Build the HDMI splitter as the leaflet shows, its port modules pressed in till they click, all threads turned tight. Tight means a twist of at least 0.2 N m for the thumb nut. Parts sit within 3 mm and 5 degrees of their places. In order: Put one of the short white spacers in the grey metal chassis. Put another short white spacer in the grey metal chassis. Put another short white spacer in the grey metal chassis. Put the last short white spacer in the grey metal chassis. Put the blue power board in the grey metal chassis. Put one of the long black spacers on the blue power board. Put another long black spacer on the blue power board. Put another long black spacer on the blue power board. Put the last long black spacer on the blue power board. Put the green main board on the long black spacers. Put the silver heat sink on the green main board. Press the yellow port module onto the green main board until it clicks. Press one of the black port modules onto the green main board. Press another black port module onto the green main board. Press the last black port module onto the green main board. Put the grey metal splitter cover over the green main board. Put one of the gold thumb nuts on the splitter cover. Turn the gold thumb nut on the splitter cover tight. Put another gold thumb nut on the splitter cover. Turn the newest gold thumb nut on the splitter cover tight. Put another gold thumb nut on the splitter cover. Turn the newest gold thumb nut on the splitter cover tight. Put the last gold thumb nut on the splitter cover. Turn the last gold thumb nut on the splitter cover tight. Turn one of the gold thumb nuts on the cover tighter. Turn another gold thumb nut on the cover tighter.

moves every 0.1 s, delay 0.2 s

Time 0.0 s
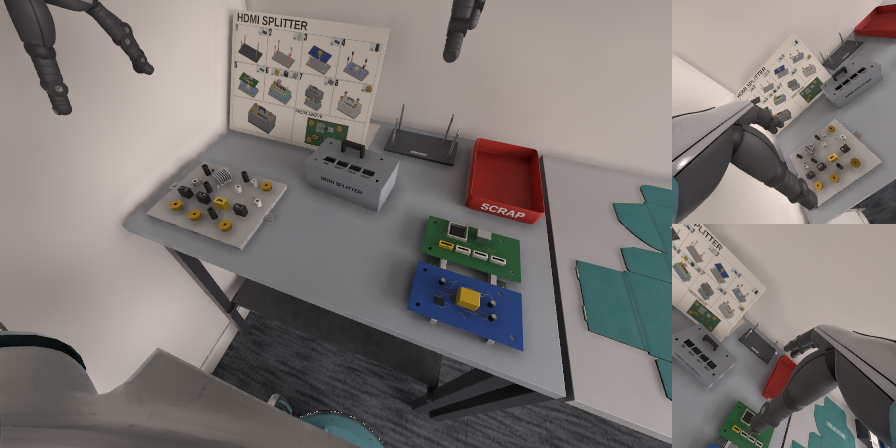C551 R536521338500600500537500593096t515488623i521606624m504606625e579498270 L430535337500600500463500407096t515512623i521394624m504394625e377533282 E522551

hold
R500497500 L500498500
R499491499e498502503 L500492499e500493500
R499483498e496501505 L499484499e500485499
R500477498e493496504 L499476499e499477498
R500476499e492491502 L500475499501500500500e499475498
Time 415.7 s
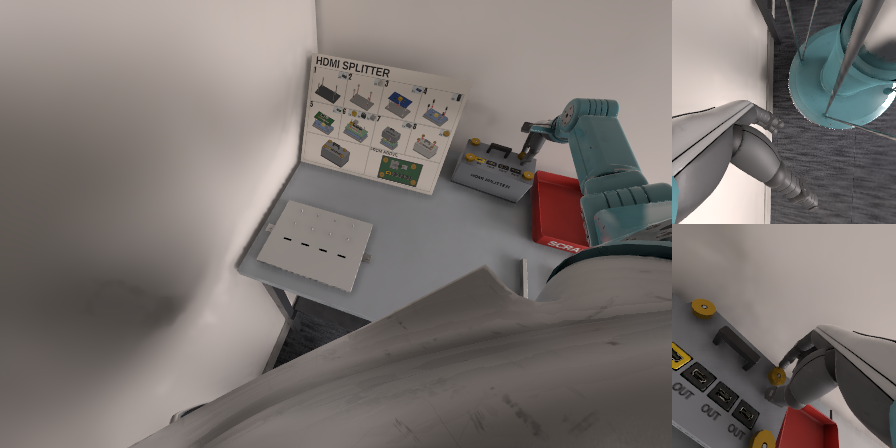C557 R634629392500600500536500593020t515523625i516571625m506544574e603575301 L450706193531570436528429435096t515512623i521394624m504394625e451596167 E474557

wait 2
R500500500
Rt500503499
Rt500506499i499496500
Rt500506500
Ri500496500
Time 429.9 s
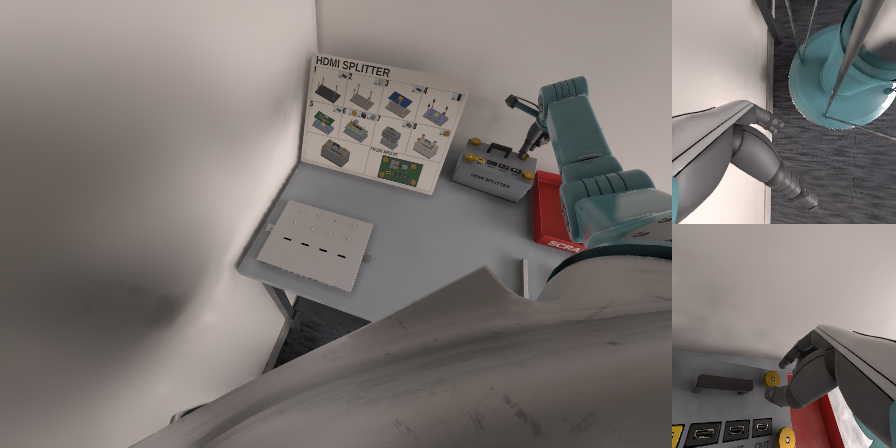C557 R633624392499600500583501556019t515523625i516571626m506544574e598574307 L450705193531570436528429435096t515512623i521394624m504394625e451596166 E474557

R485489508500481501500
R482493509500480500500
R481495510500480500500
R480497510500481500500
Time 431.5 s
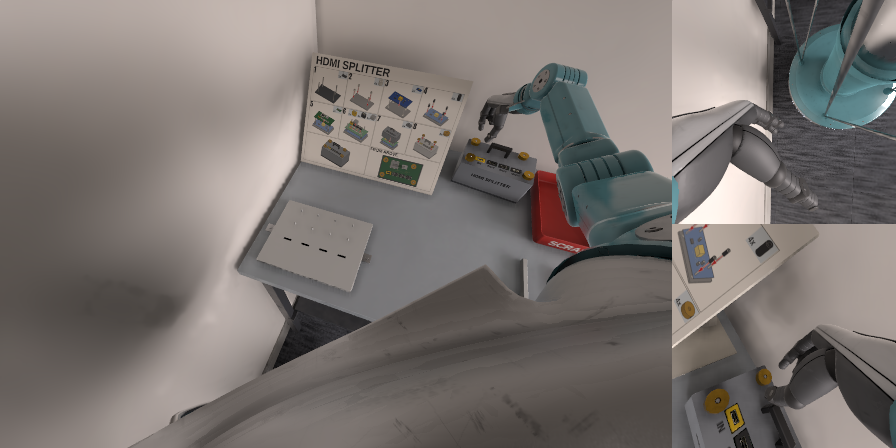C557 R606621406501600500493500600019t515523625i516571626m506544574e596570311 L450705193531570436528429435096t515512623i521394624m504394625e451596166 E474557

R499501500
hold
hold
R500502500500505500500
R500504501500510500500
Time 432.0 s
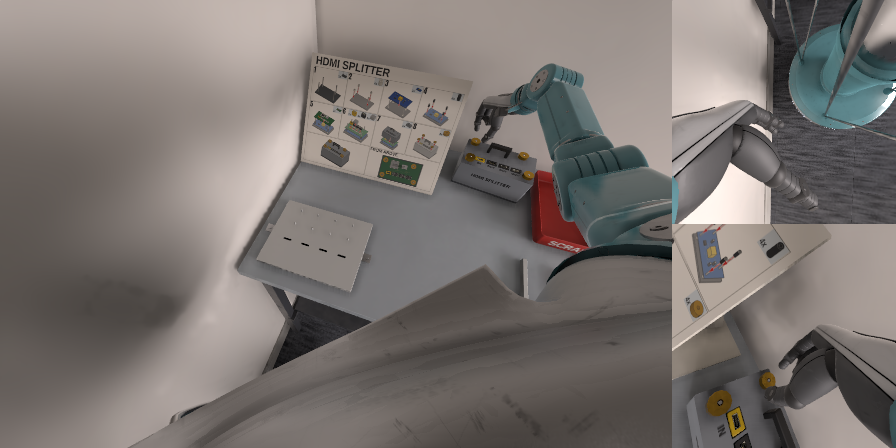C557 R604622407501600500487500599019t515523625i516571626m506544574e594570313 L450705193531570436528429435096t515512623i521394624m504394625e451596166 E474557

R500505501500514501500
R500506501500515501500
R500509500500514500500
R500510500500511500500
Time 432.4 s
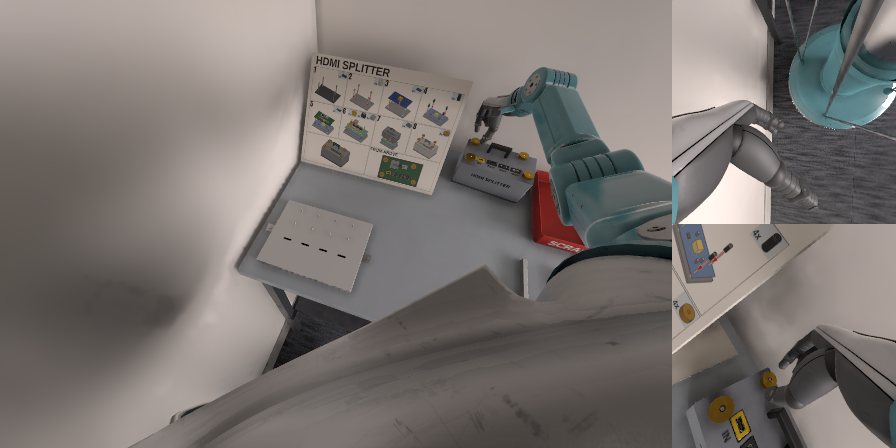C557 R604623407500600500499500600019t515523625i516571626m506544574e594571312 L450705193531570436528429435096t515512623i521394624m504394625e451596166 E474557

R500511500500506500500
R500511500
R500507500
hold
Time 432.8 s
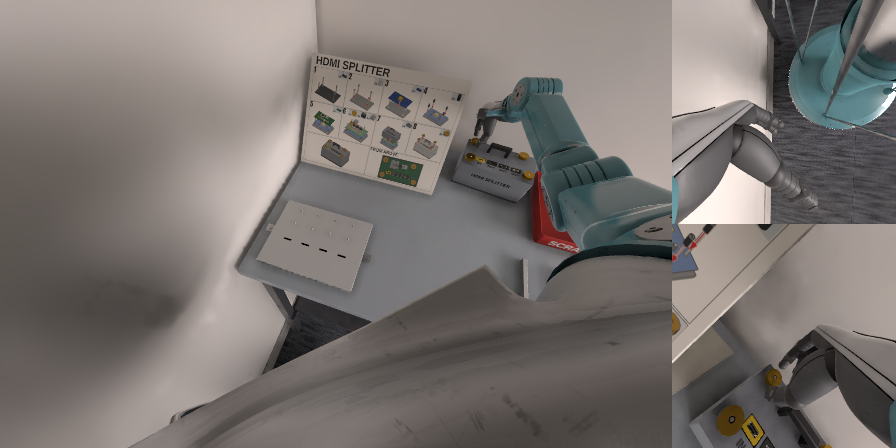C557 R604627407500600500515500599019t515523625i516571626m506544574e592574312 L450705193531570436528429435096t515512623i521394624m504394625e451596166 E474557

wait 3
Rt500506500i499495500
hold
Ri500494500
Rt500505500i500499500
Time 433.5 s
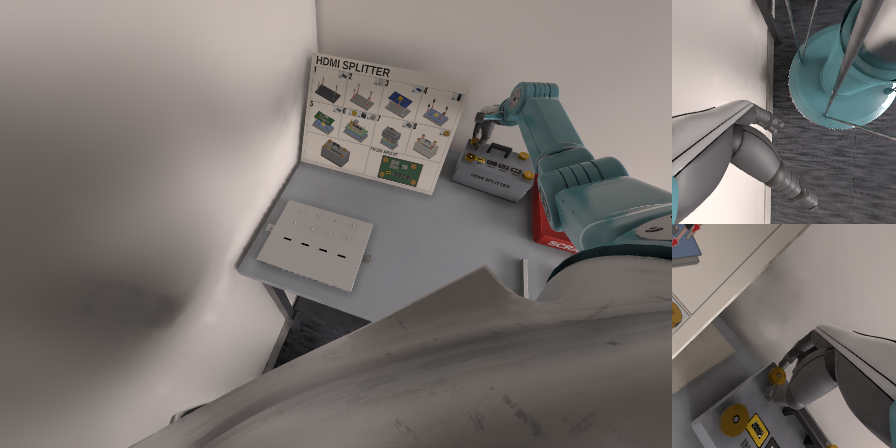C557 R604629407500600500515500599018t515524625i515570626m506544574e592574312 L450705193531570436528429435096t515512623i521394624m504394625e451596166 E474557

R500500500t500505500
Rt500501499i500496499
Rt501509497i502486496m500500499
Rt502518494i504477493m500500497
Rt503525491i505472490
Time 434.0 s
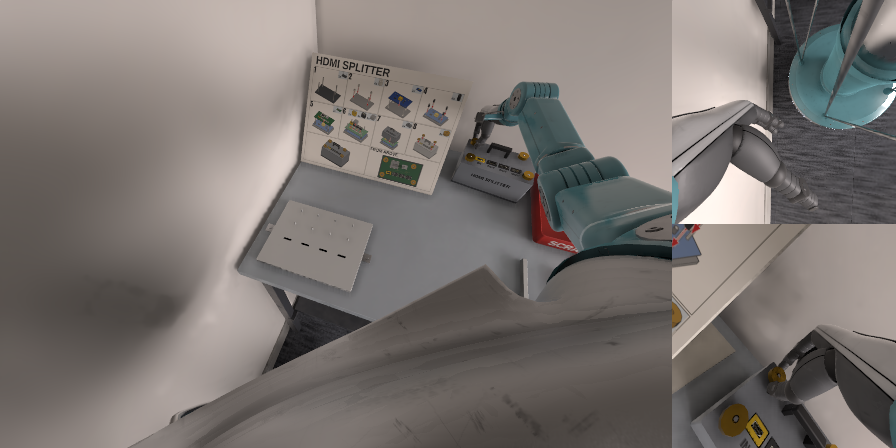C557 R604629407500600500515500599011t515530625i515568626m506544574e592574312 L450705193531570436528429435096t515512623i521394624m504394625e451596166 E474557

Ri504474490m500500497
R499500500500504500500m500500497
R499500500500510500500t503522492i497478491m500500497
R501499500500514500500t505520493i500481493m500500497
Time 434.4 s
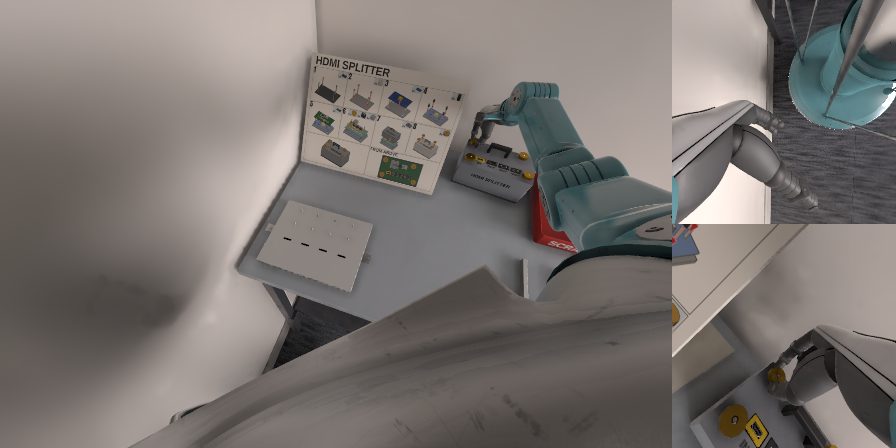C557 R604629407500600500515500599007t515531624i521563626m506544571e592574312 L450705193531570436528429435096t515512623i521394624m504394625e451596166 E474557

R502499500499515500500t508523492i502479492m500500497
R502499499499516500500t511526491i504477491m500500497
R502499499500516499500t511526490m500500497
R503500499500517499500m500500497
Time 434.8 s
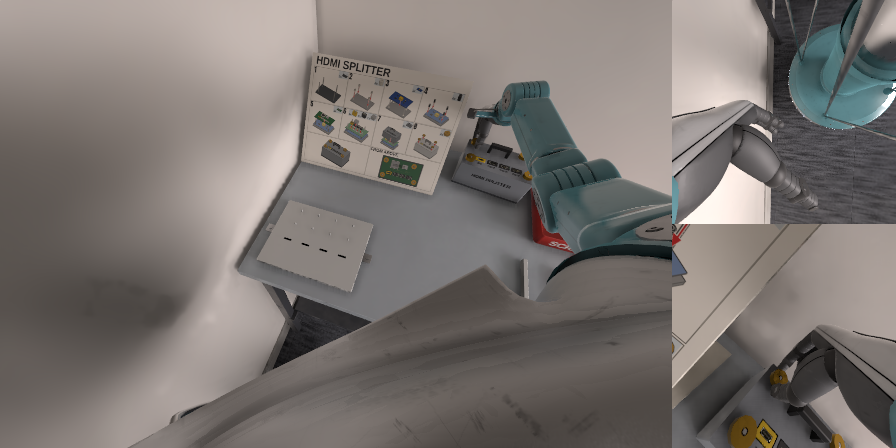C557 R604629407499600500531500595009t510530624i516563625m506544567e590575312 L450705192531570436528429435096t515512623i521394624m504394625e451596166 E474557

R504500498500517499500t504523491i503477491m500501498
R505499498500513499500
R505499498499507499500
hold
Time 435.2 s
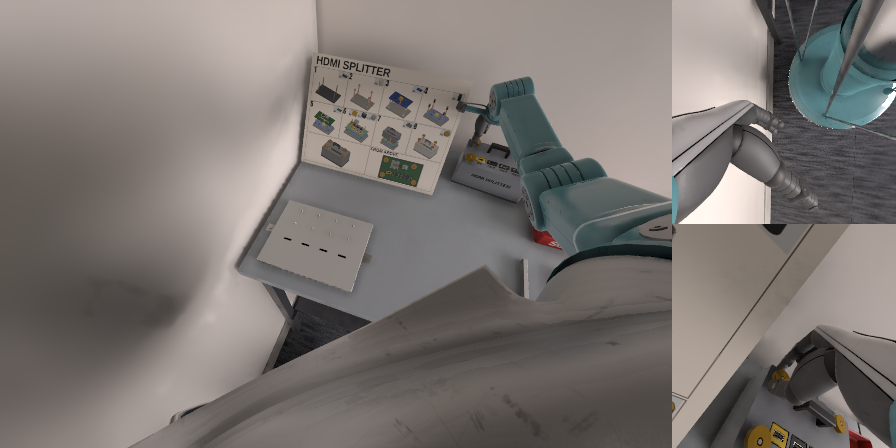C557 R603629407499600500552500586006t516532624i516563625m506544564e587576313 L450705193531570436528429435096t515512623i521394624m504394625e451596166 E474557

Rt499515494i504480492m500500499
Rt496508497
Rt493486506i498510503m500499511
Rt492491506
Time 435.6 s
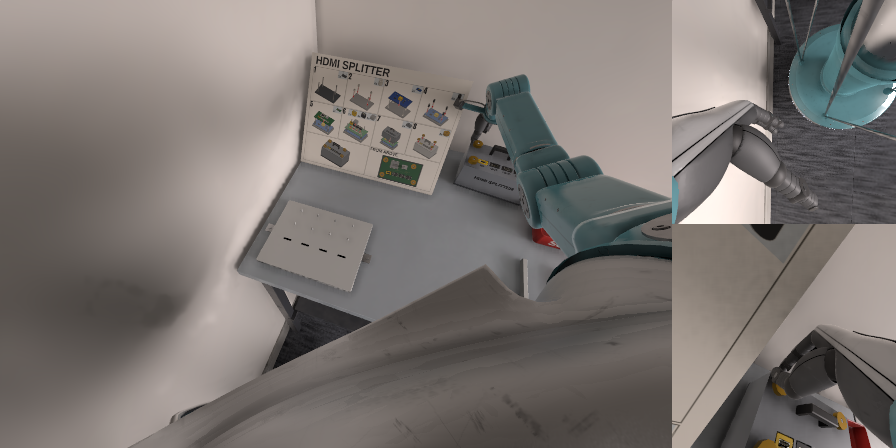C557 R604629407500600500556500583000t522548618i517552622m506545563e585576314 L450705193531570436528429435096t515512623i521394624m504394625e451596166 E474557

hold
Rt493496503
Rt494499502
Rt494498500i500497499
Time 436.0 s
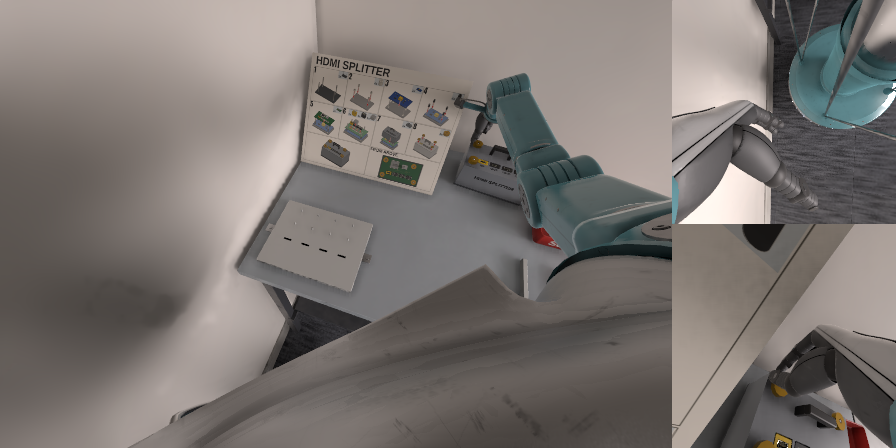C557 R604628408500600500557500582000t521544623i516561625m506543573e586576314 L450705193531570436528429435096t515512623i521394624m504394625e451596166 E474557

Rt495503499i501491498m500500498
R501500500500500500500t496505497i502490497m500500497
Rm500500497
R501500500t496504498m500500497
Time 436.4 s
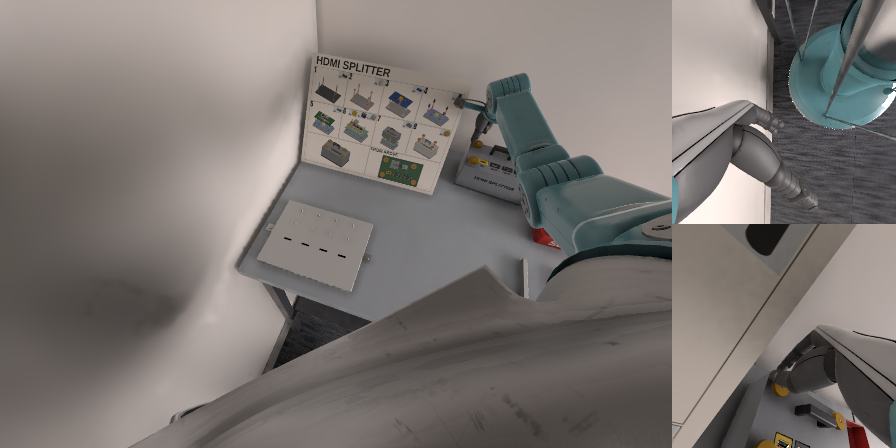C557 R604628408500600500557500582000t521546623i516560625m506544574e586576314 L450705193531570436528429435096t515512623i521394624m504394625e451596166 E474557

Rm500500497
Rm500500497
Ri500496499
R501495499t496500500i500499500
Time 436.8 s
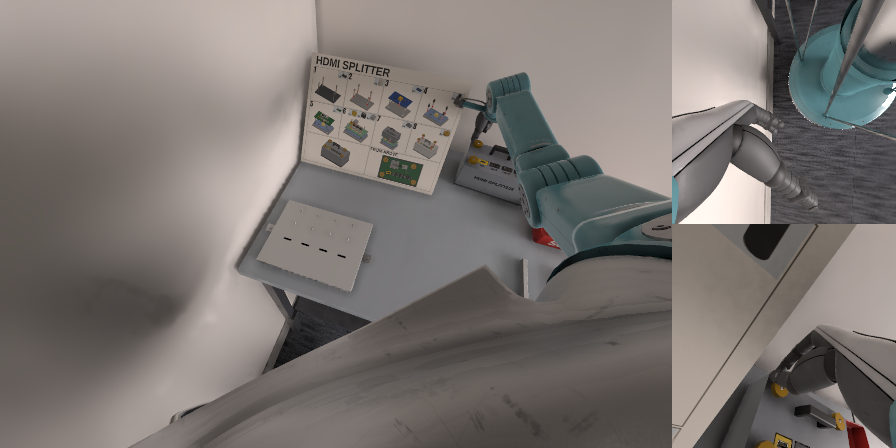C557 R604628408500600501557499582000t520546622i517556624m507544570e586576314 L450705193531570436528429435096t515512623i521394624m504394625e451596166 E474557

R501487499t496489501i499507501m500500502
R501482500t496479502i499513502
R500483500t497478501i499514501
R500489500m500500502
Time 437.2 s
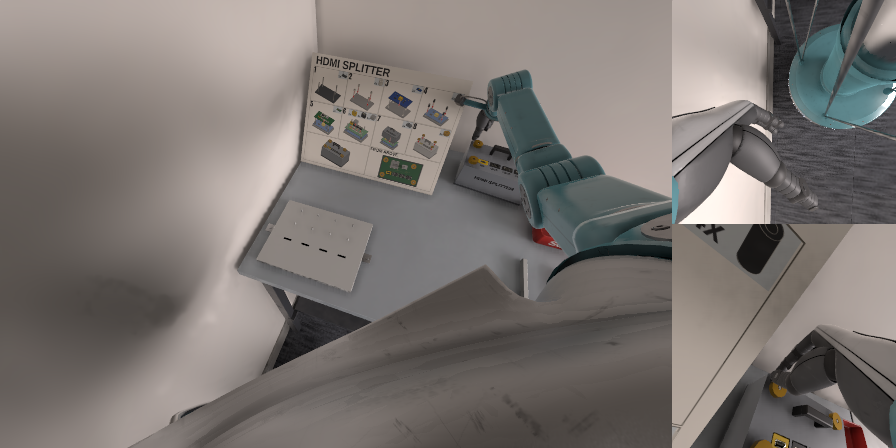C557 R604626408500600500557500582000t519545623i516557624m507544568e586575314 L450705193531570436528429435096t515512623i521394624m504394625e451596166 E474557

R500495500t499493500m500500502
Rm500500502
Rm500500502
Rm500500502
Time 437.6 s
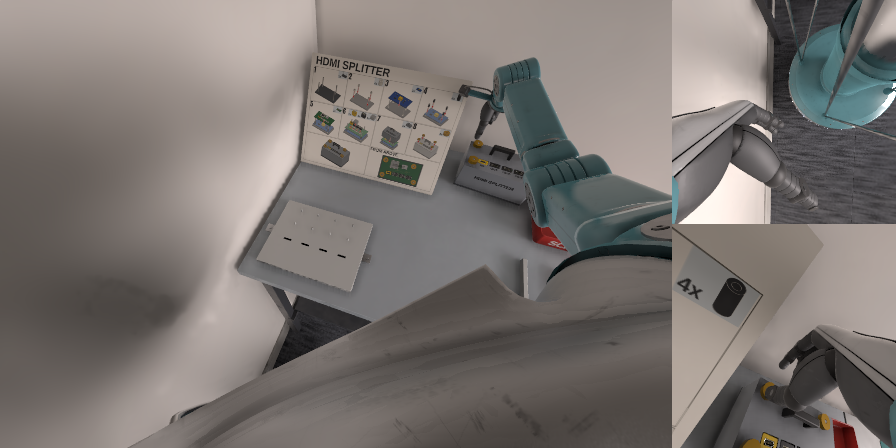C557 R604620408500600501557500582020t515523624i515571625m507544571e587575314 L450705193531570436528429435096t515512623i521394624m504394625e451596166 E474557

R501502497t500501500i500499500
R503503494m500500501
R504504492
R503503493
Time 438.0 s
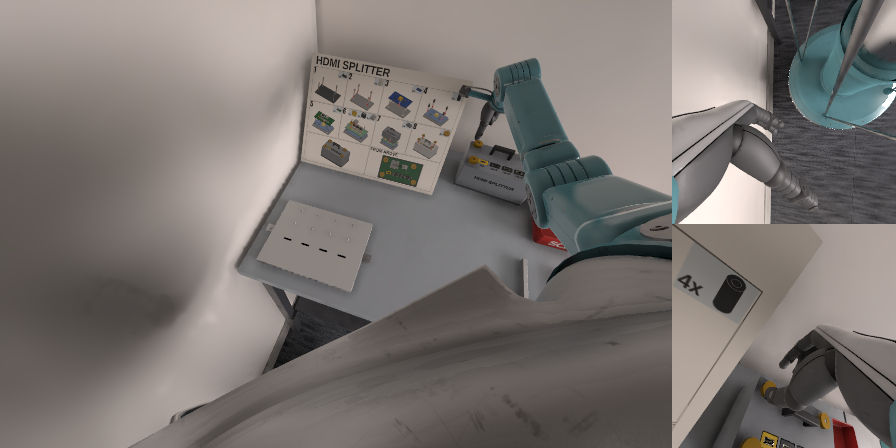C557 R604621407500600500557500582020t515522624i515571625m507544573e588575314 L450705193531570436528429435096t515512623i521394624m504394625e451596166 E474557

R502502495
hold
R500501499499500500500
R500500500
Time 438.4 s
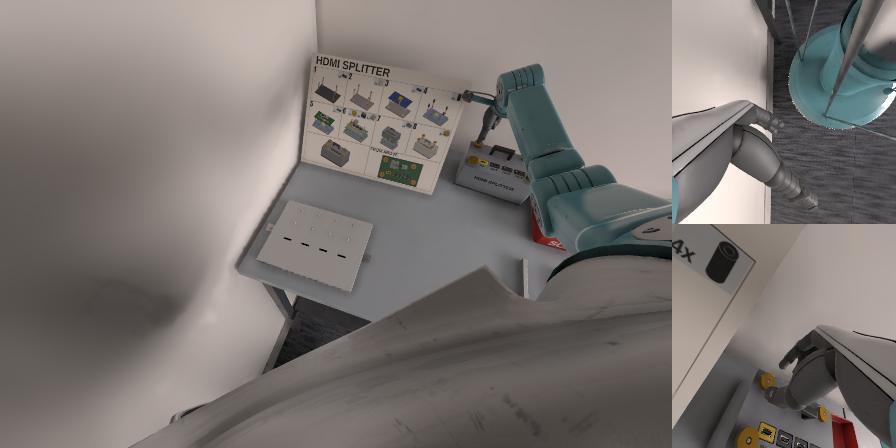C557 R605622404500600501557500582019t515523624i515571625m507544574e590577311 L450705193531570436528429435096t515512623i521394624m504394625e451596166 E474557

hold
hold
R500506500
R500514500
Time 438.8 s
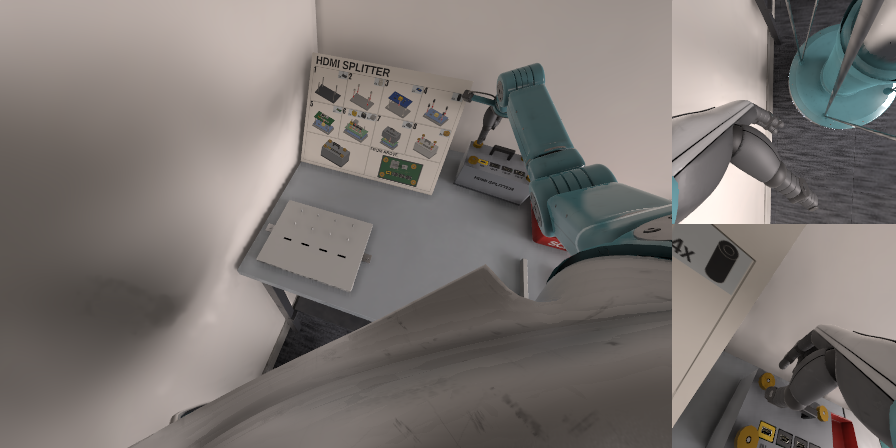C557 R605622404500600500557500582019t515523624i515571625m507544574e590577311 L450705193531570436528429435096t515512623i521394624m504394625e451596166 E474557

R500518501
R500516501
R499509500
hold
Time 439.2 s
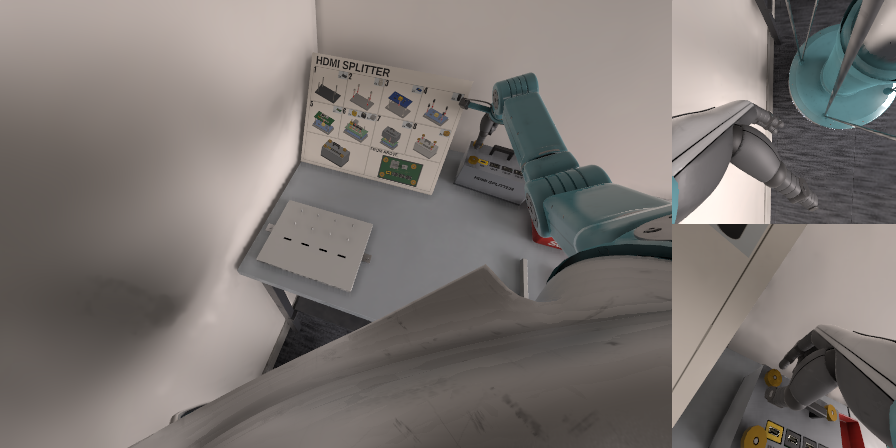C557 R605627404500600500557500582019t515523624i515571625m507544574e588577311 L450705193531570436528429435096t515512623i521394624m504394625e451596166 E474557

R500500500
hold
hold
R500500500500491500500
R501500500500479500500
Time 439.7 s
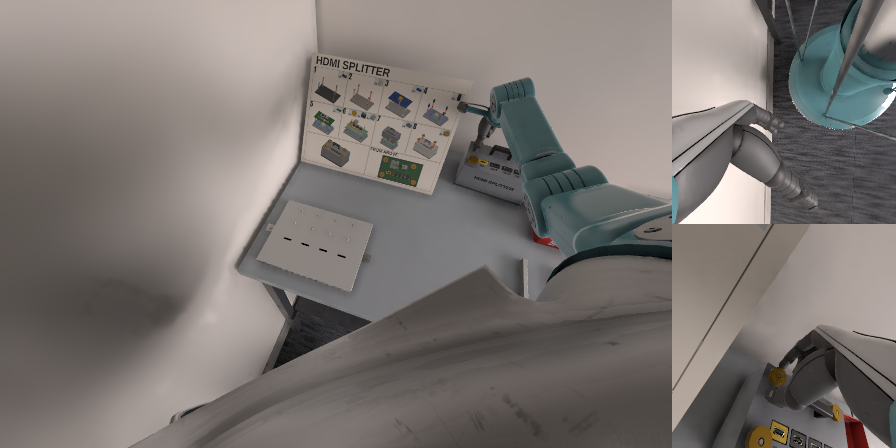C557 R605629404500600500557500582019t515523624i515571625m507544574e588578311 L450705193531570436528429435096t515512623i521394624m504394625e451596166 E474557

R501500500501469500500
R501500500501462501500
R501500500500462500500
R501499501500466500500
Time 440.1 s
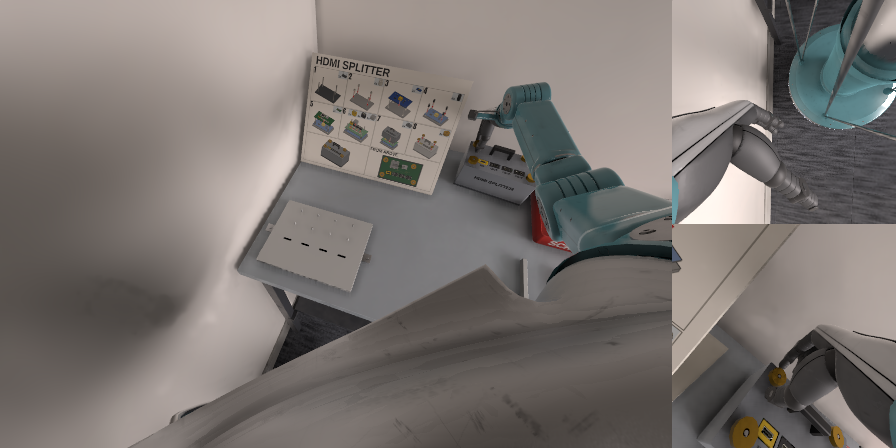C557 R605629404500600500526500596019t515523624i515571625m507544574e592577309 L450705193531570436528429435096t515512623i521394624m504394625e451596166 E474557

R500500500500478500500
R500500500501490500500
hold
hold
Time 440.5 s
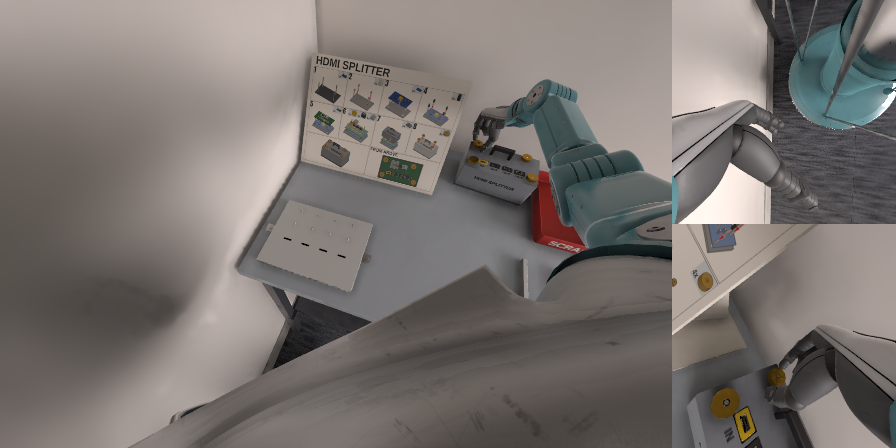C557 R606629404500600500487500599019t515523624i515571625m507544574e594571312 L450705193531570436528429435096t515512623i521394624m504394625e451596166 E474557

R499500500
Rt500504500i500495500
hold
Ri500495500
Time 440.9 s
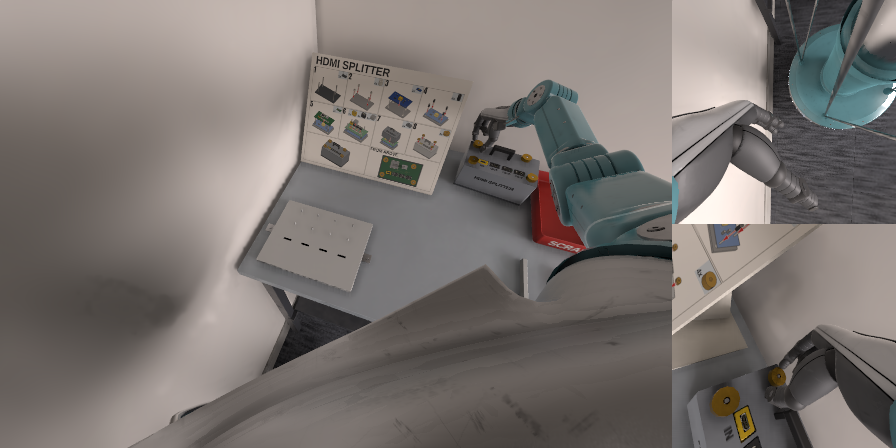C557 R605629405500600501485499599019t515523624i515571625m507544574e594571312 L450705193531570436528429435096t515512623i521394624m504394625e451596166 E474557

Rt500503500i500495500
Rt500503500i500495500
Rt500503500i499500500
Rt500503500
Rt500504499i501492498
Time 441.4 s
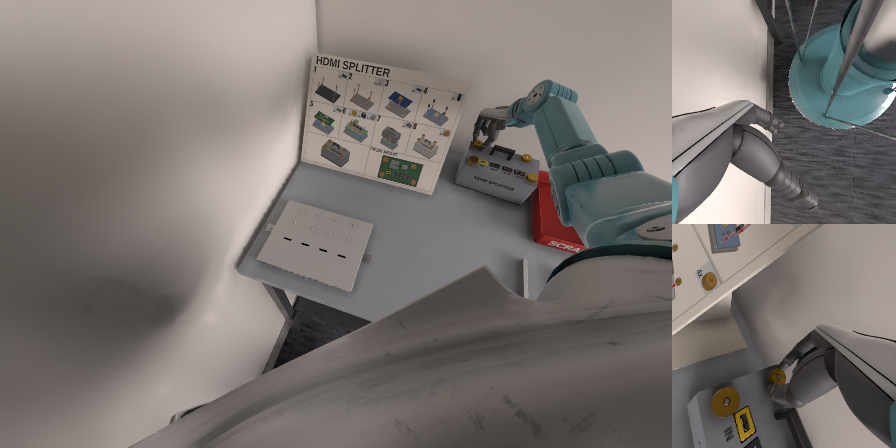C557 R605629405500600501486499599011t515528624i515565626m507544574e594571312 L450705193531570436528429435096t515512623i521394624m504394625e451596166 E474557

Rt501513496i503481494m500500498
Rt502522492i505473490m500500497
R500500499499505500500t502523491i505473489m500500497
R500500498499511500500t502523492m500500497
R499500498499514501500m500500497
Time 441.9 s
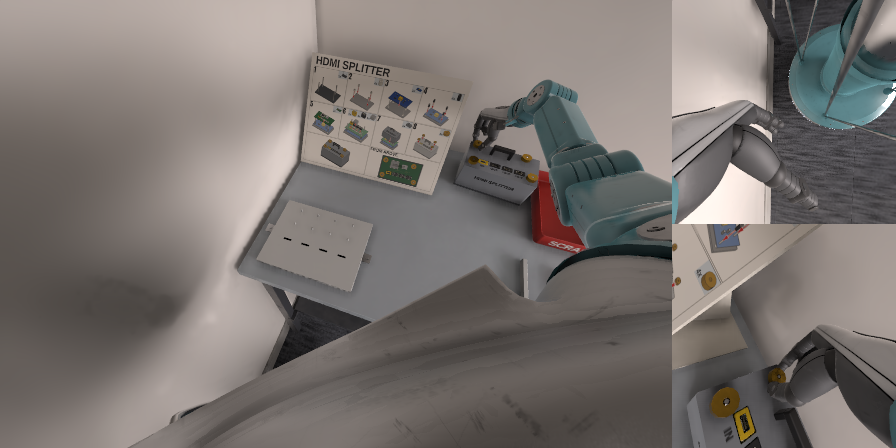C557 R605629405500600501486499599008t516530624i518563626m507544572e594571312 L450705193531570436528429435096t515512623i521394624m504394625e451596166 E474557

R500500499499515500500t504523492m500500497
R501500499499516500500m500500497
R501500498500516500500
R501500498500516500500t508523492m500500497
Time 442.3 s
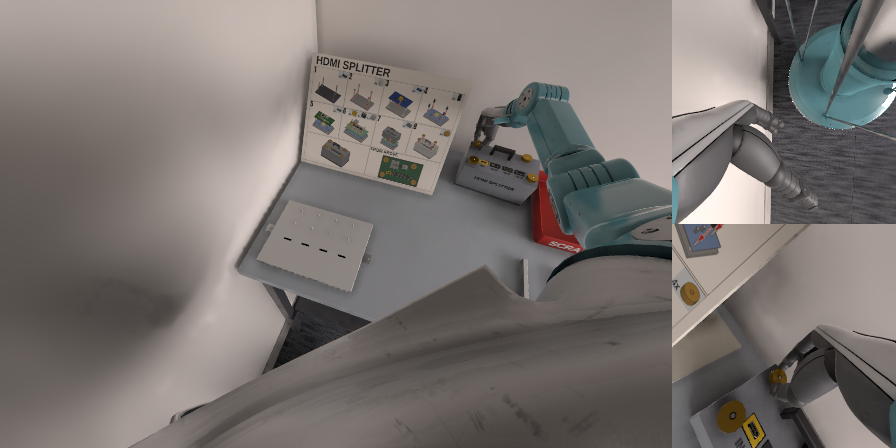C557 R605629405500600499506501600008t512530624i516563625m507544568e594573310 L450705193531570436528429435096t515512623i521394624m504394625e451596166 E474557

R501500498500516500500
R501500498499512500500t511523492m500500497
hold
R502500498
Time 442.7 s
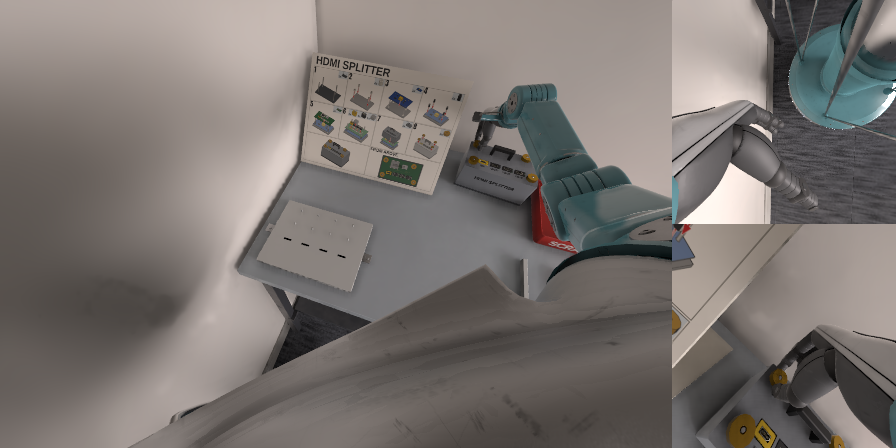C557 R605629405499600500527500596007t509531623i517563625m507544565e593576309 L450705192531570436528429435096t515512623i521394624m504394625e451596166 E474557

R502499498500502499500t514523492i503475490m500501499
hold
hold
R502500498499506500500t515523492
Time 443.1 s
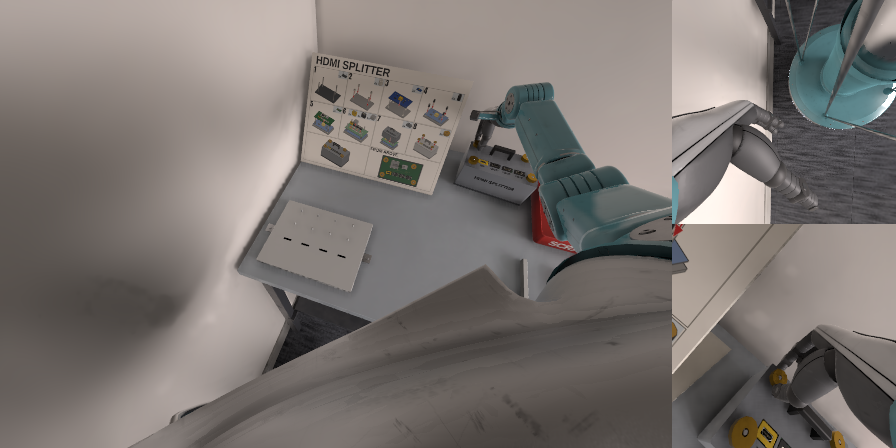C557 R605629405500600500529500596008t509531623i517563625m507544563e593576309 L450705192531570436528429435096t515512623i521394624m504394625e451596166 E474557

R502500498499510500500
R501500498499508500500
R501500498t515524491
hold
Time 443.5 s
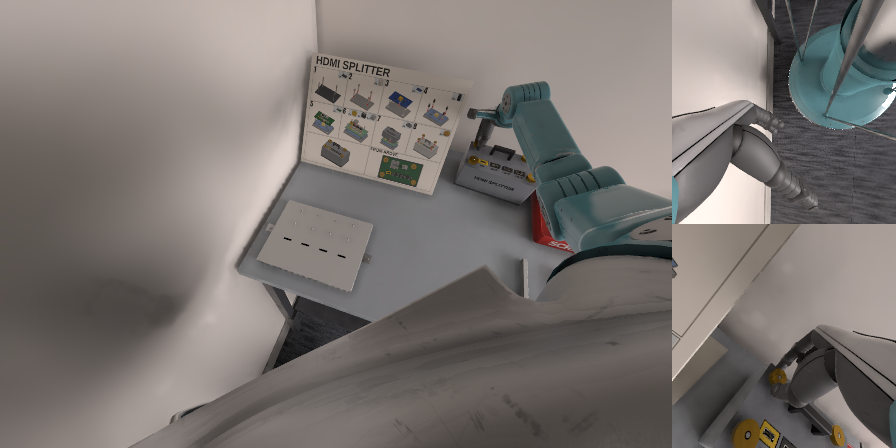C557 R605629405499600500537500593008t511530623i518563626m507545563e592576309 L450705192531570436528429435096t515512623i521394624m504394625e451596166 E474557

hold
R501500498500508500500
R501500498500513500500
R501500498500510500500t515524491
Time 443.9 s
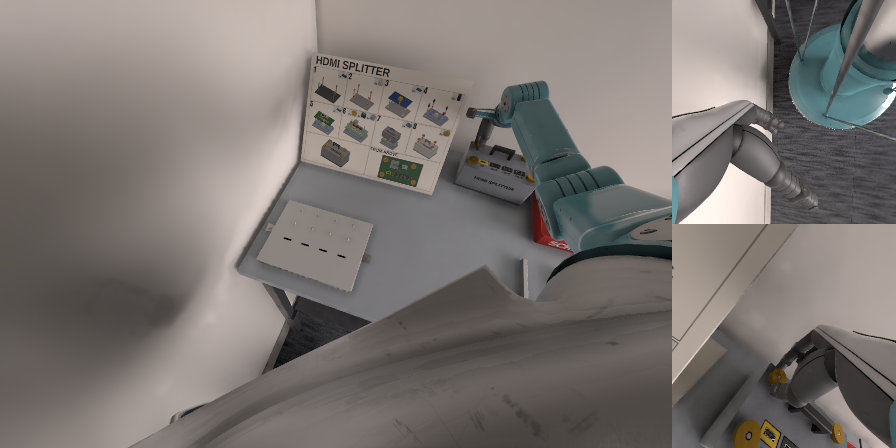C557 R605629405499600500538501592008t511530624i518563626m507545563e592576309 L450705192531570436528429435096t515512623i521394624m504394625e451596166 E474557

hold
Rt516525491
hold
R500500500500500500500
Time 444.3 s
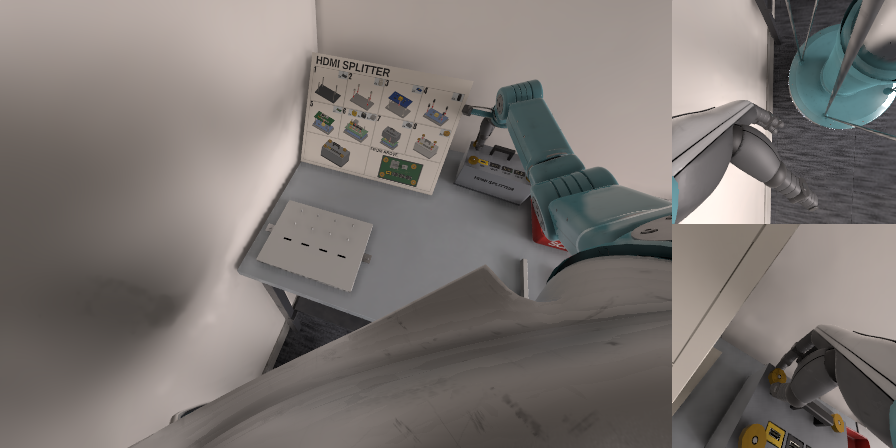C557 R605629405499600500547500588008t512530624i518563626m507545563e590577310 L450705192531570436528429435096t515512623i521394624m504394625e451596166 E474557

hold
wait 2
Rt514521492i501478491
Rt506509498i500491497
Rt500499500i501500500
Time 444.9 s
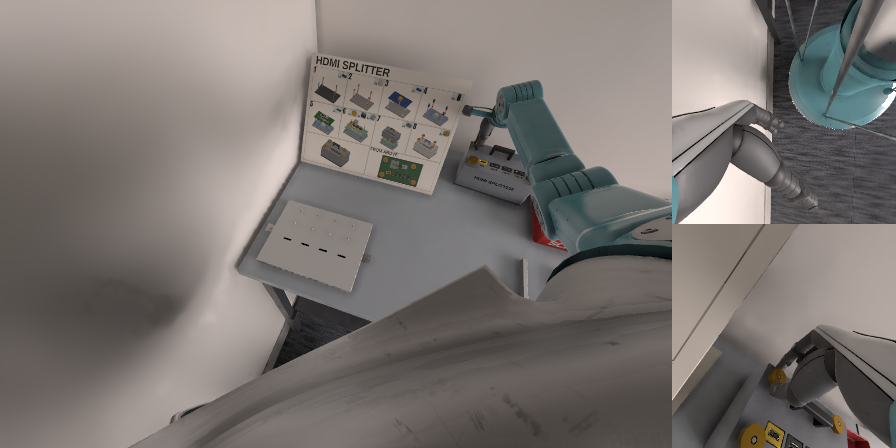C557 R605629405499600501546500589009t512530624i518563626m507545563e590577310 L450705193531570436528429435096t515512623i521394624m504394625e451596166 E474557

Ri501501500
Rt501499500i501502500
Rt501498500i500502500
Rt501495500i500504500m500500501
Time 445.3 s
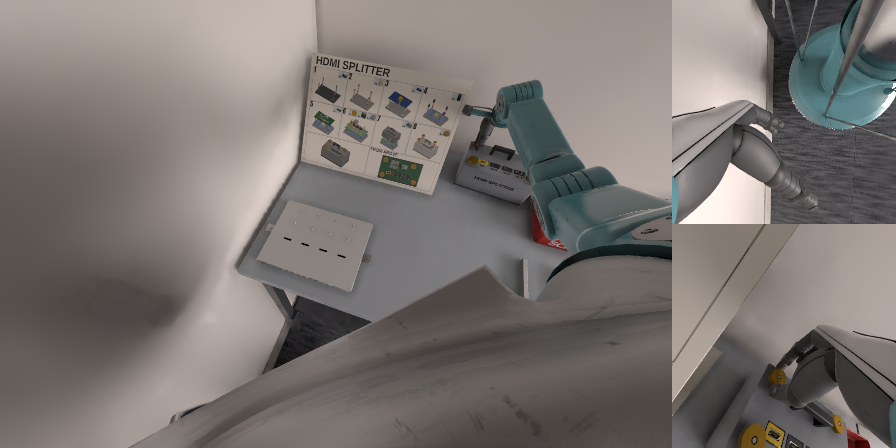C557 R605629405499600500547500588011t511528624i518565626m507545563e590577310 L450705193531570436528429435096t515512623i521394624m504394625e451596166 E474557

Rt502494500i498505500m500499505
Rt502496500m500498507
Rt502499500i498501499m500498508
Ri499500500m499500506
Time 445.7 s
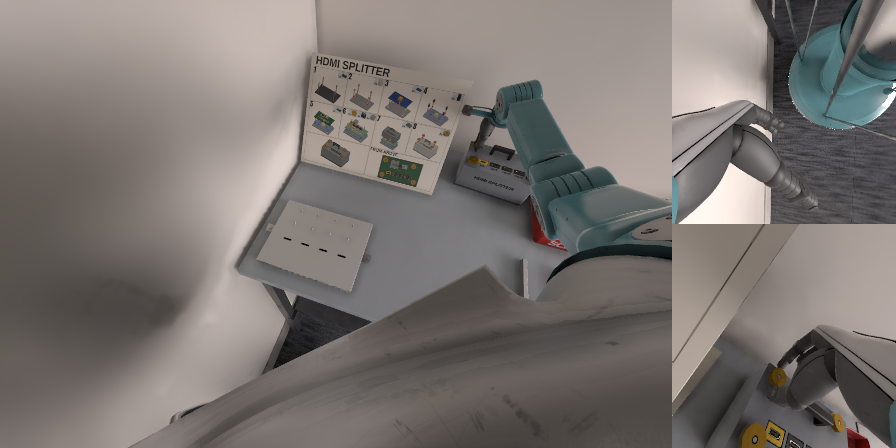C557 R605629405499600500547500588018t513523624i517570626m507544566e590577310 L450705193531570436528429435096t515512623i521394624m504394625e451596166 E474557

Rm499501504
hold
Rm500500502
hold
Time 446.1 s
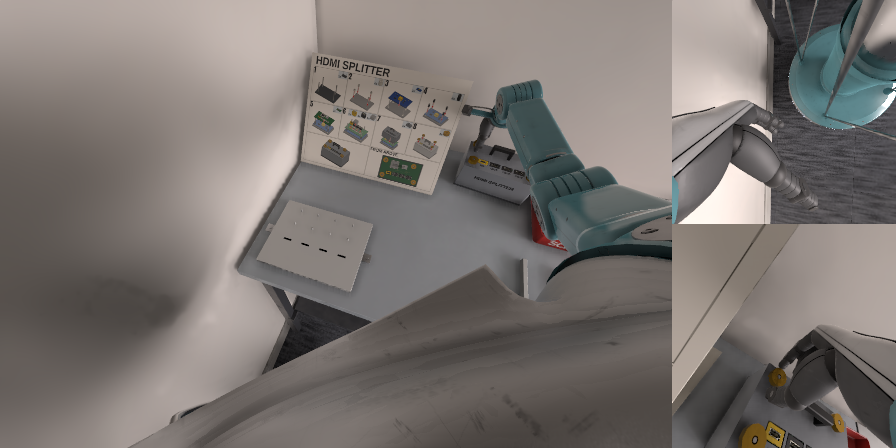C557 R605629405499600500547500588019t514523624i516571626m506543573e590577310 L450705193531570436528429435096t515512623i521394624m504394625e451596166 E474557

R500499500
R500491499499501500500
R500482498
R498479494500495500500
R495484488500488500500
R493490483499482500500
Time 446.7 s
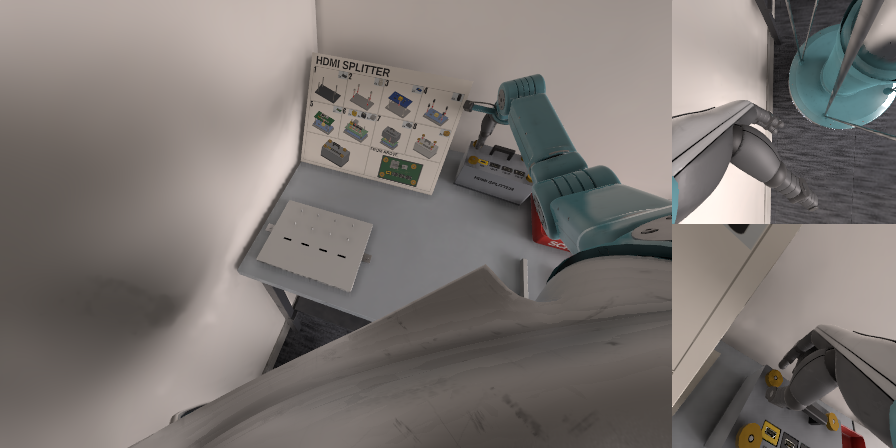C557 R605625404499600500548501588019t514523624i516571626m506543574e591577310 L450705193531570436528429435096t515512623i521394624m504394625e451596166 E474557

R491495481500481500500
R490499480500480500500
R490501479500480500500
R491502481499482501500
